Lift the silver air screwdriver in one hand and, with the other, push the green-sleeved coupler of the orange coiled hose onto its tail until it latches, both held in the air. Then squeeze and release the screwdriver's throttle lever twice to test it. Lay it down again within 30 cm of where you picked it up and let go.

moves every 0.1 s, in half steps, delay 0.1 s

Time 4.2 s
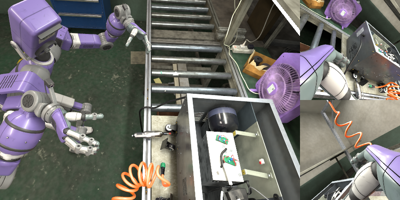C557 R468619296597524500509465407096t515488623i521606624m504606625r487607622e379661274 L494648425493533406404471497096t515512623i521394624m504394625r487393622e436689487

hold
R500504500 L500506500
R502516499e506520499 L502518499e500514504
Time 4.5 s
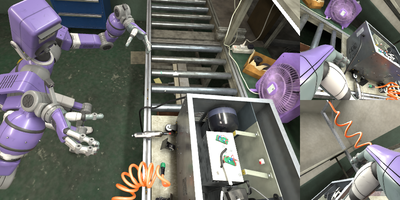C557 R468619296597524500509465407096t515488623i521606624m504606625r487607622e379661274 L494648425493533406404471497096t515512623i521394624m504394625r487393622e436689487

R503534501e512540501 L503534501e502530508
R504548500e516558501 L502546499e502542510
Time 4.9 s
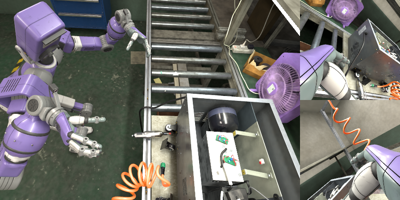C557 R468626296597524500509465407096t515488623i521606624m504606625r487607622e381668274 L494656425493533406404471497096t515512623i521394624m504394625r487393622e436694488

R502550499e521566503 L501552502501500502500e502548508
R500544500e516558501 L501542502e505542506
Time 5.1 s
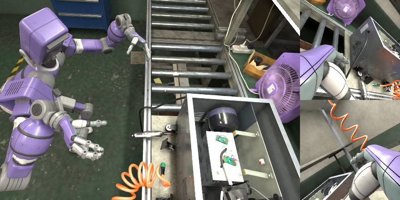C557 R468632296597525500509465407096t515488623i521606624m504606625r487607622e384677274 L494662425493533406405470497096t515512623i521394624m504394625r487393622e436700489

R500542500e516554501 L500540500e506542508
R500542500e519556502 L500542500e506544508
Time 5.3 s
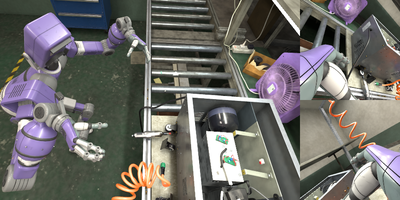C557 R468637296597525500509465407096t515488623i521606624m504606625r487607622e386683274 L494666425493533406405470497096t515512623i521394624m504394625r487393622e436705490

R500542500e519558502 L500542500e506546508
R500540500e519556502 L500538500e508542507
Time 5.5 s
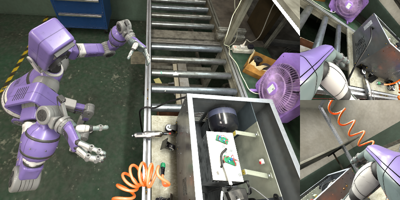C557 R468641296597525500509465407096t515488623i521606624m504606625r487607622e388688275 L494671425493533406405470497096t515512623i521394624m504394625r487393622e437709491

R497538499499500498500e519554502 L499536498e507540510
R498534501e520548500 L497532499499500498500e510538511
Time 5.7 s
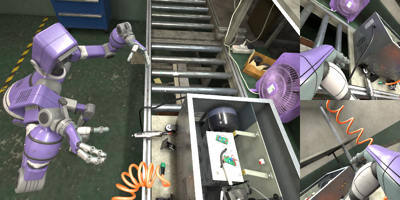C557 R468645296597525500509465407096t515488623i521606624m504606625r487607622e390694275 L494675425493533406405470497096t515512623i521394624m504394625r487393622e437713492

R496520500e517532499 L497520499e511526510
Re511512499 L496506502e506510508
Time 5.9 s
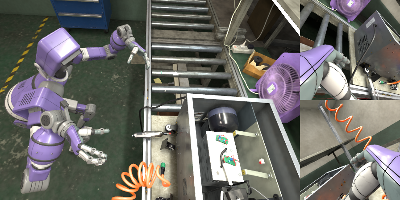C557 R468649296597525500509465407096t515488623i521606624m504606625r487607622e392700275 L494678425493533406404471497096t515512623i521394624m504394625r487393622e438717493

L498498501
hold
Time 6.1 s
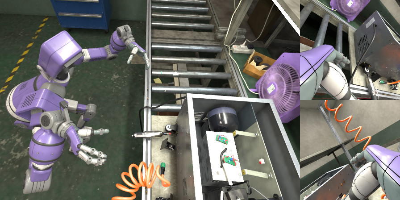C557 R468648296597524500509465407096t515488623i521606624m504606625r487607622e393701275 L494678425493533406404471497096t515512623i521394624m504394625r487393622e439719494

hold
hold
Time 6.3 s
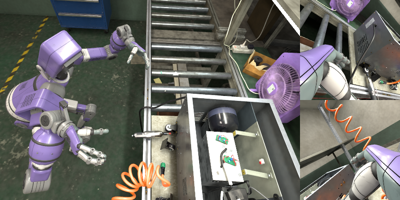C557 R468648296597524500509465407096t515488623i521606624m504606625r487607622e393701275 L494678425493533406404471497096t515512623i521394624m504394625r487393622e439718494

hold
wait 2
R511500499503492512500t500505501i500495501m500494500r500495500 L503504479506514495500t500495501i500505501m500506500r500506500
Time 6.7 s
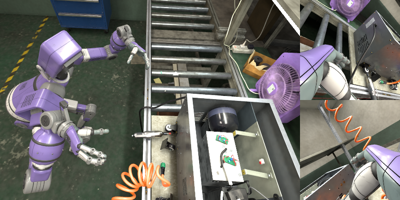C557 R468649296597525500509465407096t515488623i521606624m504606625r487607622e393701275 L494678425493533406404471497096t515512623i521394624m504394625r487393622e439718494

R521502501504484522500t500511501i500489501m500489500r500489500 L508508456512528492500t500489501i500511501m500511500r500511500
R526504503502478528500t500511501i500488501m500488500r500488500 L510510442515534489500t500489501i500512501m500512500r500512500
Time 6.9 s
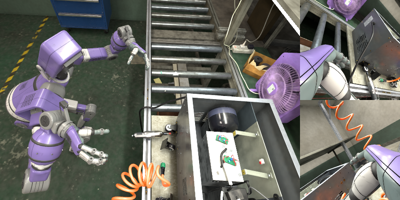C557 R469649297596529504514467407096t515491624i521602625m504603625r488603622e393700275 L494678422488536407404473502096t515509624i521398625m504397625r488397622e440718493

R528508507499474525500t500512500i500488500m500488500r500488500 L510510442515534489500t500488500i500512500m500512500r500512500
R527510510494472520500t500512500i500489500m500488500r500488500 L509508445514534487500t500488500i500511500m500512500r500512500
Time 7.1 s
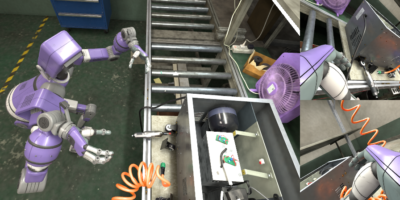C557 R472650297592538511524469408079t515499624i521593626m504594625r488595622e391696274 L495680416479541411404476512079t515501624i521407626m504406625r488405622e444716489

R530514512488470517500t500512500i500489500m500488500r500488500 L508508443513534485500t500497500i500501500m500501500r500506500
R531518514484472514500t500512500i500489500m500488500r500488500 L507510444511532486500t500484500i500508500m500505500r500506500
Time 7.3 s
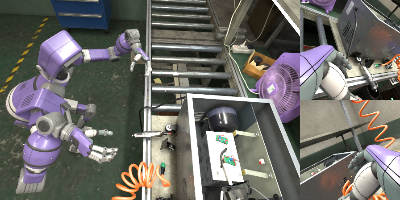C557 R474651299587545519536469412064t515507624i521586626m504586625r488587622e391695274 L495681411470546417405479523065t515493624i521414626m504413625r488413622e448714484

R532520516481472511500t500506500i500494500m500493500r500493500 L506510442510532484500t500496500i500504500m500505500
R532524516477474508500t500504500m500499500r500495500 L505512440510532484500i500503500m500505500
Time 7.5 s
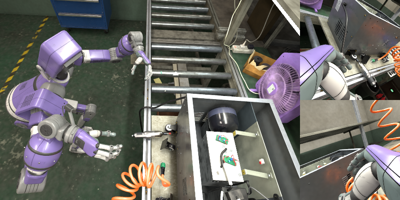C557 R477653301583551525546465418050t515514624i521579626m504579625r488579622e391695274 L496682405463551423407483533057t515487625i521416626m504414625r488415622e451712479

R533528518474474506500t500499500i500498500m500498500r500498500 L504512438509532482500t500494499i500505499m500503499
R530528517473478504500t500503500i500496500m500496500r500497500 L505512440509532482500t500501500i500500499m500501500
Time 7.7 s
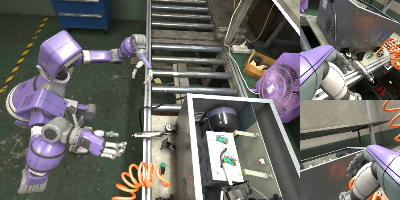C557 R480656302579555528554460426048t515515624i521578626m504579625r488577622e391696274 L496683399457556429411487543055t515488625i521418626m504417625r488417622e453710474

R531530519470478503500t500501500i500499500m500499500 L506514438510532480500i500499500
R532532516470482503500t500509499i500495499m500498499 L507514439508530479500
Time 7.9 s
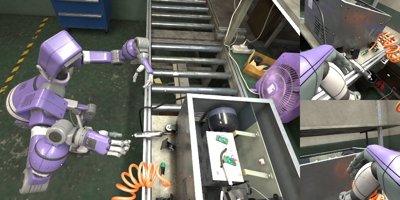C557 R483659304576559528560454435044t515516624i521575626m504576625r488576622e392698275 L496685393453562437416491554052t515485624i521419625m504418625r488417622e456708469

R533534518468484502500t500502500i500499500m500499500 L504516438507530477500
R534534515468486502500t500504500i500497500m500498500 L504518438507530477500t500501500e513470461
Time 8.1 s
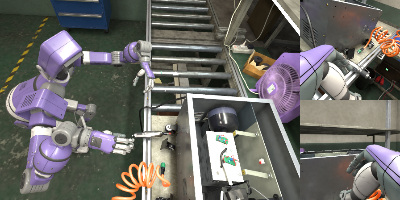C557 R487662306573563526565448444039t515520624i521573625m504575625r488575622e392699275 L497686387451567444422496562055t515488625i521417625m504418625r488417622e458706463

R534538515468486502500t500499500i500501500 L506518438507528477500e511466462
R537540513467488505500 L509518438506526475500e508472456
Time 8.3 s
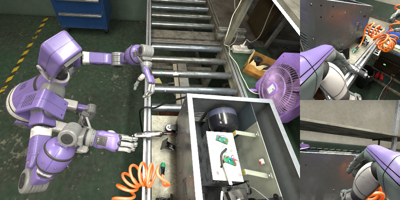C557 R490666307571566522568442454038t515521624i521573625m504574625r488575622e392698274 L497689381451572451429500571055t515488625i521417625m504418625r488417622e459703459

R537542513465490505500e496468497 L508520437505526473500
R537542507466494507500e523502502 L507522439506524471500
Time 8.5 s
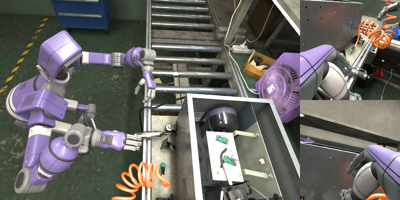C557 R494671309569570517571439465039t515520624i521574625m504574625r488575622e391696274 L498691375453578457436504577056t515488625i521417625m504418625r488417622e460700454

R539546508466496507500e552536511 L508524441505524469500
R544550508467498509500e560542516 L509526440505522469500
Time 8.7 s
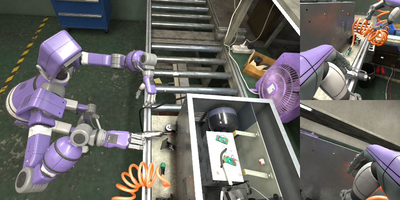C557 R497675309567573509573437474039t515520624i521574625m504574625r488575622e392694274 L499693369458583463444509583056t515488625i521417625m504418625r488417622e460698449

R543552506466500512500 L510522442505522469500
R544554504467502515500 L511524444504520467500e498480459
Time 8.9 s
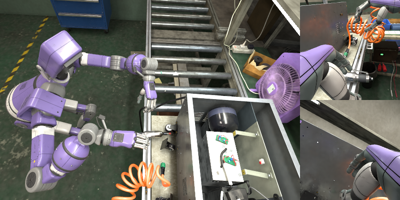C557 R502681310565576501575436482039t515520624i521574625m504574625r488575622e398699276 L501696363465588468452513587056t515488625i521417625m504418625r488417622e460696443

R546554498468504517500 L513524448504518467500e498476468
R547556498470506521500 L516524450504518467500e496474469
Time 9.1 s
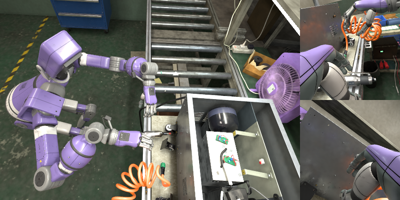C557 R506686309560579491579439488039t515520624i521574625m504574625r488575622e404702278 L502699358473592472461516591056t515488625i521417625m504418625r488417622e460694439

R546556494473508522500 L515522453504518467500e495476471
R547556491475508523500 L516522455505516464500e494480474
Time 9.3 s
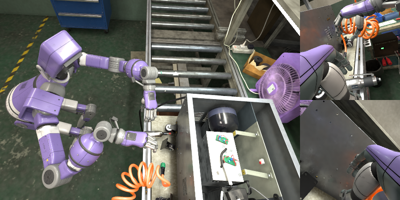C557 R511692309554582481583444493039t515520624i521574625m504574625r488575622e411705281 L504701353482595475469518593056t515488625i521417625m504418625r488417622e460691435

R549558488477510526500 L517522457505516464500e493480472
R547554487480512527500 L519520460505514464500e493482472
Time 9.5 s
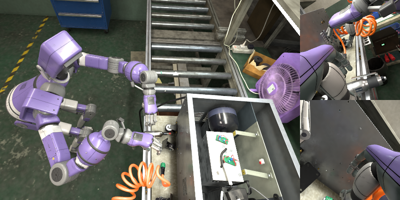C557 R515698307546584472587451495039t515520624i521574625m504574625r488575622e417707284 L506704348493597478477520595056t515488625i521417625m504418625r488417622e459689432

R542552487483512526500 L518516463504512467500e493484475
R529534491490508516500 L513510476503508479500e494490483
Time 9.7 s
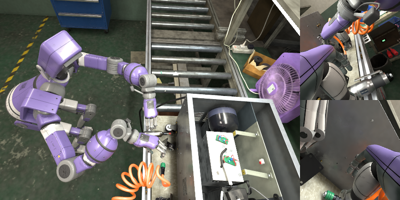C557 R520704306536586465591460494039t515520624i521574625m504574625r488575622e423708288 L509706344503598480484520597056t515488625i521417625m504418625r488417622e458687429

L504504489500504491500
hold
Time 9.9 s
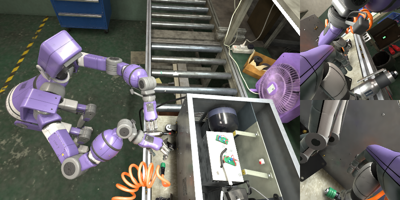C557 R522707304531587461593464493039t515520624i521574625m504574625r488575622e427708291 L510706342509598481488520597056t515488625i521417625m504418625r488417622e458685427

R498498501500500500500
L501500502
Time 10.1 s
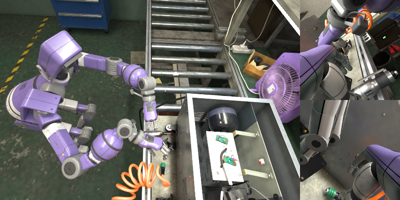C557 R522707305531587461593464493039t515520624i521574625m504574625r488575622e427708291 L510706342510598480488521597056t515488625i521417625m504418625r488417622e458686427

hold
hold
hold
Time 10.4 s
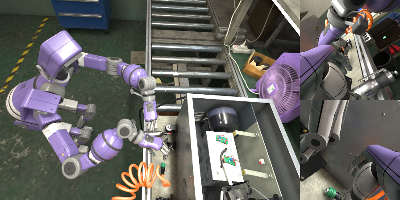C557 R522707305531587461593464493039t515520624i521574625m504574625r488575622e427708291 L510706342509598480488521597056t515488625i521417625m504418625r488417622e458686427

R505522478498498501500 L504524494500502500500
R511544457 L505546487500504500500e498510490
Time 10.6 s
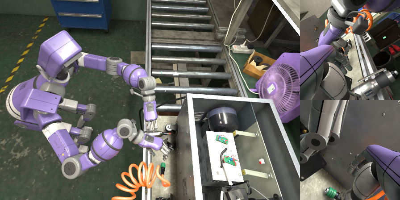C557 R522707304531587461593464493039t515520624i521574625m504574625r488575622e427708291 L510706342509598480488521597056t515488625i521417625m504418625r488417622e458686427

R515556447498498501500 L505560482500506500500e496512486
R515554453497498499500 L507556486500506500500e494510483
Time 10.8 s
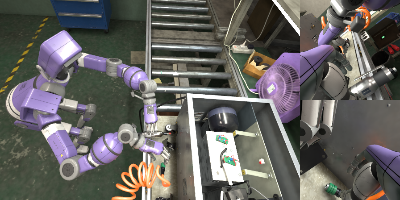C557 R524713299530587461593465494039t515520624i521574625m504574625r488575622e425709290 L511713341509598480490521597056t515488625i521417625m504418625r488417622e458687426

R514550460 L505556487500506500500e493514477
R514550465 L507554486500504500500e491512476
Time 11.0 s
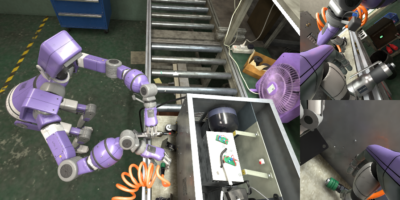C557 R525718295531586460593464495039t515520624i521574625m504574625r488575622e423710288 L511718339508598480492521597056t515488625i521417625m504418625r488417622e457688424

R509530478 L504536489
hold
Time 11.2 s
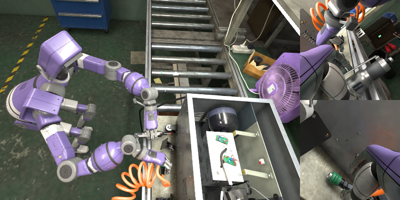C557 R527723291531586460593464495039t515520624i521574625m504574625r488575622e421712288 L512723338508598480494521598056t515488625i521417625m504418625r488417622e456690422

hold
hold
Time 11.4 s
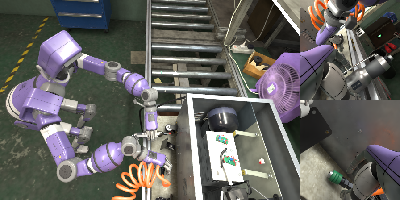C557 R527723291531586460593464495039t515520624i521574625m504574625r488575622e421712288 L512724338508598480494521598056t515488625i521417625m504418625r488417622e456690421

R503510496t500502500i500498500m500498500r500497500 L500508500t500497500i500503500m500503500r500503500
R506516493t500504500i500496500m500495500r500495500 L502514499500502500500t500495500i500505500m500505500r500505500
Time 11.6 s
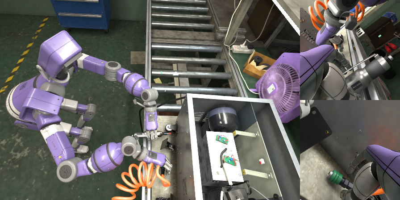C557 R527723291531586460593464495039t515520624i521574625m504574625r488575622e421712288 L512724338508598480494521598055t515488625i521418625m504418625r488417622e456690421

R507518492t500504500i500496500r500495500 L502518499i500505500m500505500r500505500
R506512495t500504500i500496500m500495500r500495500 L501512497t500496500i500505500m500505500r500505500e497498499
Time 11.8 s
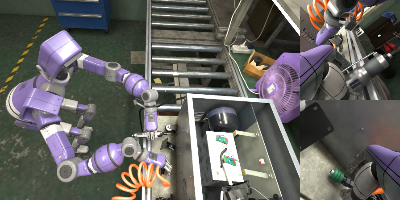C557 R527725290531586460593464495034t515522624i521571625m504571625r488571622e421713288 L512726338508598480494521598049t515485625i521421625m504422625r488421622e456691420

Rt500503500i500496500m500495500r500495500 L501508502t500496500i500505500m500505500r500505500
Rt500503500i500496500m500495500r500495500 Lt500496500i500505500m500505500r500505500
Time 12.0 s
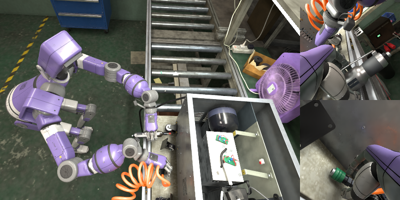C557 R528726289531586460593464495029t515524624i521569625m504568625r488568622e421713288 L512727337508598480495521598044t515483625i521424626m504424625r488424622e456691420

R500500500t500503500i500496500m500495500r500495500 L500500500t500496500i500505500m500502500r500505500
Rt500504500i500496500m500495500r500495500 Lt500496500i500500499m500500499r500500499
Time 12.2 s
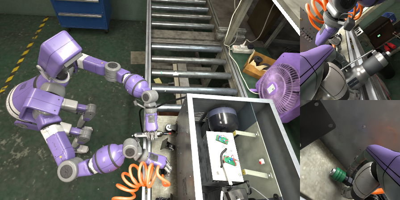C557 R528726289531586460593464495024t515526624i521566625m504565625r488565622e421713288 L512727337508598480494521598039t515481625i521426626m504426626r488426622e456691420

Rt500504500i500496500m500495500r500495500 Lt500493499i500504499m500503499r500501500
Rt500504500i500496500m500495500r500495500 Lt501479495i500512497m500507498r500503499
